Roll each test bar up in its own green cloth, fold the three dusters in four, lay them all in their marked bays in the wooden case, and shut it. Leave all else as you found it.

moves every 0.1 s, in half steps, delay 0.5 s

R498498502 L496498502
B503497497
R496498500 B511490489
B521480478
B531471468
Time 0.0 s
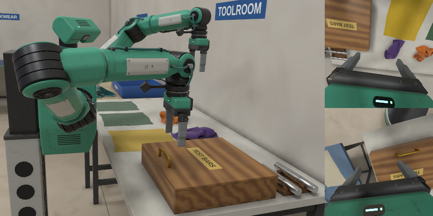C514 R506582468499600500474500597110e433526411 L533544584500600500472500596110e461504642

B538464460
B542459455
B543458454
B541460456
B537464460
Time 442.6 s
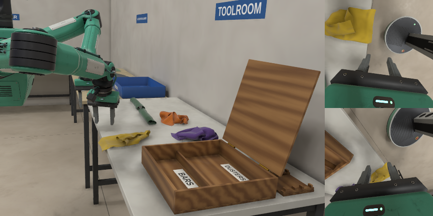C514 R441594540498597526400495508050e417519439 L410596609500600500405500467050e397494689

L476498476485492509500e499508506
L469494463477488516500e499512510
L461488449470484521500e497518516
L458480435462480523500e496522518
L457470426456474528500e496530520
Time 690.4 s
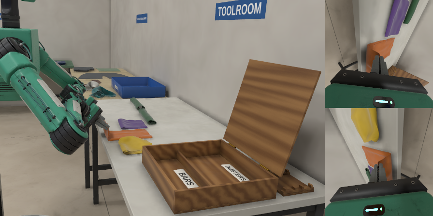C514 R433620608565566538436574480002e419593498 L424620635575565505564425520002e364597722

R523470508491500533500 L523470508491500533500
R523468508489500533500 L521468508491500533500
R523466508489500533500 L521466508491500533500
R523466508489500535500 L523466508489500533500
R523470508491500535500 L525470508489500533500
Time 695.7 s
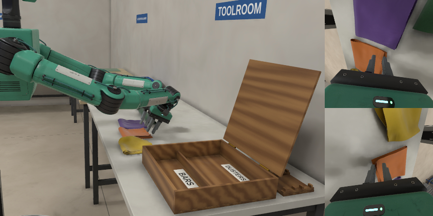C514 R483629624457590505413459473020e443572553 L473629650467590472587540527020e402574694

R488450497506500481504 L488450499506500481505
R480448498507500483500 L480448496505500484500
R475448494505500484503 L475448494505500484504
R477454494503500486500 L475456494505500486500
R480464496503500490500 L480464496503500490500
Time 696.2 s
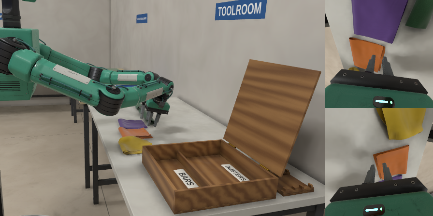C514 R484620624476596511406480471023e445570542 L474620651486597478594520529023e398572703

R488480497 L488480497
hold
L498498500
hold
hold
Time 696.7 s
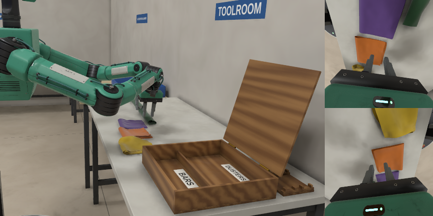C514 R479608623491598515405496471030e445568532 L469608649501598482595504529030e394570712

hold
hold
R498498500
hold
L498496500
hold
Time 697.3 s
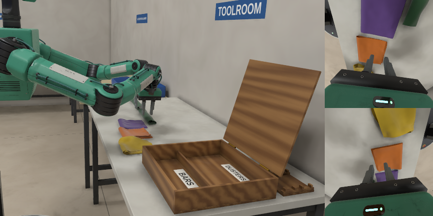C514 R478606622492598516405497470030e445567530 L469606649502598482595503529030e394570713

hold
B502499500
B508498500
B516496500
B525493500
B533491500
B539490500
B544488499
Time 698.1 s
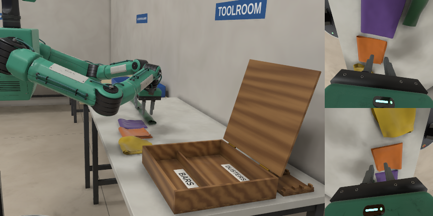C514 R479606623492598515405497470030e445567530 L469606649502598482595503529030e394569713

B548487499
B551486500
B552486500
B552485499
B550486499
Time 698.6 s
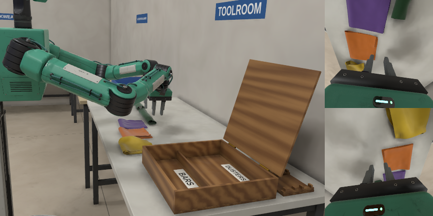C514 R494606623492598515405497470030e460567531 L484606650502598482595503529030e409569714

B547487500
B542489500
B536490500
B529492499
B521494500
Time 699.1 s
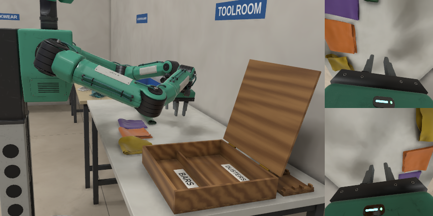C514 R522606623492598515404496471030e488567531 L512606650502598482596503529030e437569714

B512497500
hold
hold
hold
hold
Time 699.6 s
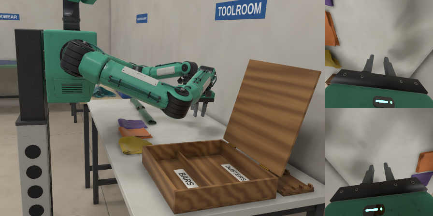C514 R544606623492598516404496471030e510567531 L534606650502598482596504529030e459569714

L502502500
hold
hold
hold
hold
